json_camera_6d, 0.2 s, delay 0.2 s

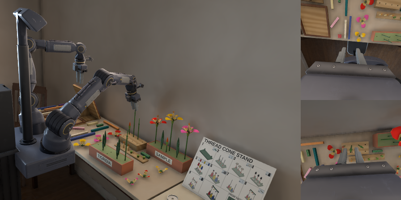R -107 59 1962, 14 86 50, 68 28 -67, 24. L -477 -127 1890, -9 95 30, 69 27 -67, 32. Base. Camera 925, 8 -95 -30
{"right": {"position": [-0.107, 0.059, 1.962], "rotation": [0.714, -0.437, 0.547, 0.685, 0.275, -0.675], "gripper": 0.024}, "left": {"position": [-0.477, -0.127, 1.890], "rotation": [0.720, -0.150, 0.678, 0.689, 0.274, -0.671], "gripper": 0.032}, "base": [0.000, 0.000, 0.000]}

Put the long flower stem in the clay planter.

{"right": {"position": [-0.105, 0.069, 1.968], "rotation": [0.707, -0.445, 0.550, 0.691, 0.268, -0.671], "gripper": 0.024}, "left": {"position": [-0.477, -0.127, 1.890], "rotation": [0.720, -0.150, 0.678, 0.689, 0.275, -0.670], "gripper": 0.032}, "base": [0.000, 0.000, 0.000]}
